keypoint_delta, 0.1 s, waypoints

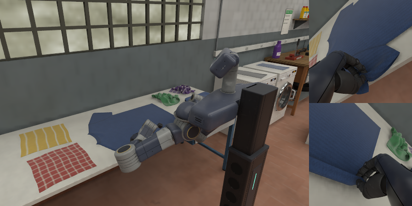R 217 777 1485, -1 100 1, -62 -2 78, 0, tips 15 48 120, 21 60 125, 4 59 125, -12 55 121, -28 56 109. L -88 778 1099, -1 100 2, 62 3 -79, 0, tips 18 -50 120, 26 -59 126, 5 -55 124, -12 -52 122, -28 -54 110. Base. Camera 1611, 0 40 92, 100 0 0

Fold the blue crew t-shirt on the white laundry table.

R512501483499500499499501499t504521489i499481492m501491496r500499500l500502500 L512501483499500499499500499t502479488i494520491m500507497r500500500l500500500 B500500500
